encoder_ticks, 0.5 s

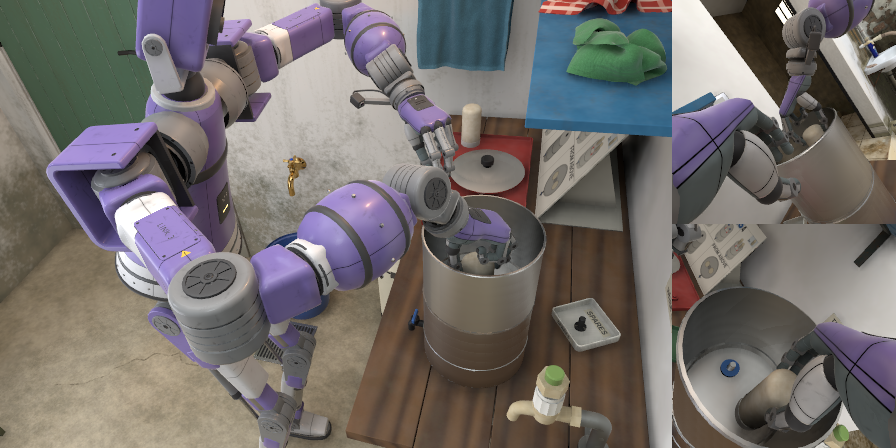R joints 111 46 -95 104 -105 56 -148, 530 -104 277, 0 0 -100, 86 51 0, 44, tips 15 19 124, 23 77 125, 7 79 125, -10 41 63. L joints 108 65 -95 129 60 -23 32, 449 58 335, 31 -41 -86, -53 68 -51, 29, tips 15 -25 124, 24 -69 125, 6 -69 125, -10 -40 66. Torso joints 504. Base. Camera 538 -721 921, -26 70 -66, 96 25 -12
3312,2571,972,3228,852,2689,369,44,15,19,124,23,77,125,7,79,125,-10,41,63,3276,2785,972,3513,2731,1790,2412,29,15,-25,124,24,-69,125,6,-69,125,-10,-40,66,504,0,0,2048

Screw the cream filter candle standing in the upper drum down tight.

3326,2495,964,3277,665,2930,881,49,15,16,124,23,79,125,7,81,125,-10,40,66,3278,2785,974,3516,2730,1786,2414,29,15,-25,125,23,-68,125,6,-69,125,-10,-40,66,503,0,0,2048
